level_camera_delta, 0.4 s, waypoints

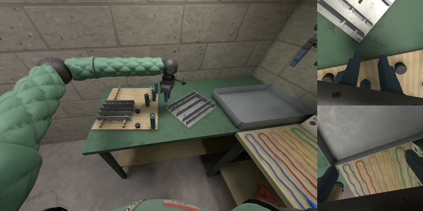R 690 212 501, 0 100 0, 100 0 3, 110. L 52 443 523, 0 100 0, -44 0 -90, 28. Base. Head -2 43. Camera 562, 0 69 72, 100 0 0

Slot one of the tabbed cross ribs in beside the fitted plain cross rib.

R500500500500500500500 L358507456499471500500 B500500500
